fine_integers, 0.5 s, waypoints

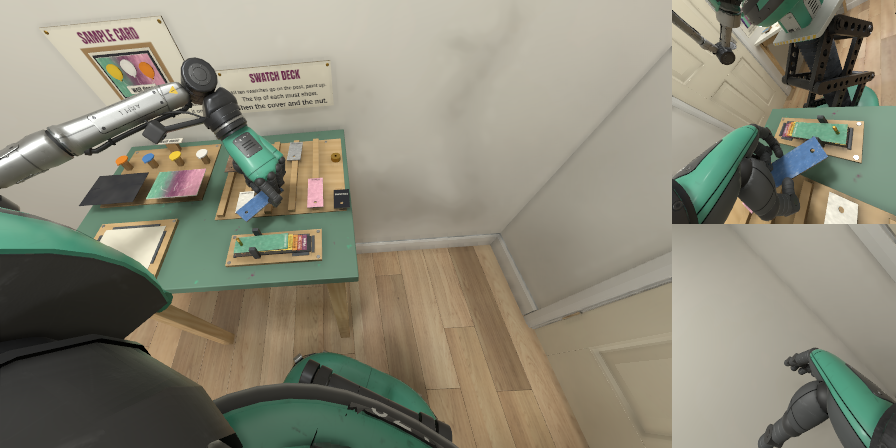R 502 -129 1255, 63 78 -4, 78 -62 11, 96, tips 15 -12 123, 21 106 124, 4 106 125, -13 107 122, -28 104 102. L 386 313 866, 0 1 -100, 33 94 1, 19, tips 17 -23 107, 17 -69 108, 6 -44 64, -10 -40 59, -22 -41 52. Base. Head 23 47. Camera 144 31 1244, 50 26 -82, 38 -92 -6
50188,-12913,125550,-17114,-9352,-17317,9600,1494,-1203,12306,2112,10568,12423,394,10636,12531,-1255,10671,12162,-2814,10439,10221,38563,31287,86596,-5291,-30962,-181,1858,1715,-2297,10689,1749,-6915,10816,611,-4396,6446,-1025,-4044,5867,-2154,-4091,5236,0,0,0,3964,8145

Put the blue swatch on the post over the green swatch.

50179,-12925,125560,-17108,-9353,-17320,9600,1492,-1200,12307,2113,10562,12425,393,10631,12533,-1256,10666,12164,-2813,10435,10224,33046,27334,86295,-15218,-27273,-357,381,1702,-2590,10557,1816,-6413,10649,611,-4495,6442,-1009,-4129,5778,-2115,-4080,5266,-7,-9,-4,3962,8145
